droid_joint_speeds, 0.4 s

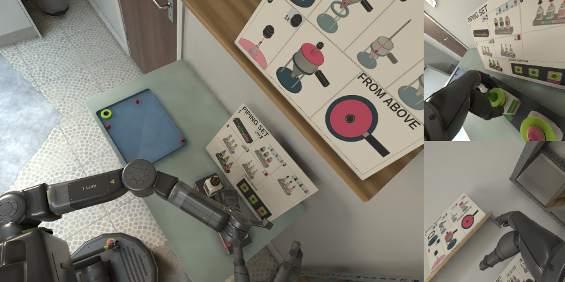R joints 69 -1 -2 121 11 -80 84, 531 -123 553, 63 77 11, 73 -63 26, 96, tips 15 -12 123, 21 106 124, 4 106 125, -13 107 122, -28 104 102. L joints 99 -6 -91 51 60 -108 112, 606 11 150, 0 0 -100, -48 -88 0, 43, tips 15 -17 125, 24 -74 126, 6 -75 126, -10 -40 66, -22 -39 59. Torso joints 238. Base. Camera 359 -83 1067, 30 34 -89, 88 -45 13

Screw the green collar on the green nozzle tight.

[0.00, 0.00, 0.00, 0.00, 0.00, 0.00, 0.00, 0.00, 0.000, 0.000, 0.000, 0.000, 0.000, 0.000, 0.000, 0.000, 0.000, 0.000, 0.000, 0.000, 0.000, 0.000, 0.000, 0.00, 0.00, 0.00, 0.00, 0.00, 0.00, 0.00, 0.73, 0.002, -0.035, -0.009, -0.002, 0.011, -0.004, 0.000, 0.011, -0.006, 0.000, 0.000, -0.007, 0.001, 0.000, -0.007, 0.000, 0.000, 0.000, 0.000]
